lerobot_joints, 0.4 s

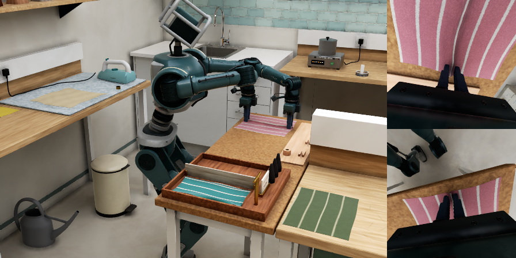R joints 100 -12 -106 85 -78 73 -70, 347 141 893, 0 0 -100, 29 96 0, 10. L joints 87 16 -92 66 -91 86 -146, 557 75 893, 0 0 -100, 29 96 0, 13. Torso joints 362. Base. Camera 439 -1935 1642, -16 92 -36, 99 17 0
{"right_j1.pos": 100.3, "right_j2.pos": -11.7, "right_j3.pos": -106.4, "right_j4.pos": 85.0, "right_j5.pos": -77.6, "right_j6.pos": 73.0, "right_j7.pos": -69.9, "right_grip.pos": 9, "left_j1.pos": 87.1, "left_j2.pos": 15.8, "left_j3.pos": -92.2, "left_j4.pos": 66.5, "left_j5.pos": -91.3, "left_j6.pos": 86.2, "left_j7.pos": -145.9, "left_grip.pos": 12, "t1.pos": 362.4, "forward.pos": 0.0, "left.pos": 0.0, "turn_left.pos": 0.0}

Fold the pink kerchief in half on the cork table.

{"right_j1.pos": 100.1, "right_j2.pos": -11.7, "right_j3.pos": -106.6, "right_j4.pos": 84.3, "right_j5.pos": -77.6, "right_j6.pos": 73.3, "right_j7.pos": -70.6, "right_grip.pos": 4, "left_j1.pos": 87.0, "left_j2.pos": 15.4, "left_j3.pos": -92.3, "left_j4.pos": 65.5, "left_j5.pos": -91.4, "left_j6.pos": 86.0, "left_j7.pos": -146.5, "left_grip.pos": 4, "t1.pos": 362.0, "forward.pos": 0.0, "left.pos": -0.1, "turn_left.pos": 0.0}
